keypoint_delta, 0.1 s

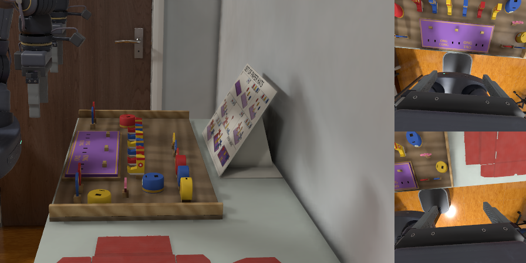R -330 329 1199, 0 100 0, 11 0 -99, 110. L -393 326 1632, 0 100 0, 11 0 -99, 110. Base. Camera 631, 1 30 95, 100 -4 0

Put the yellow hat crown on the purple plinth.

R503505503501500500498500500 L502503506500499499500500499 B500500500
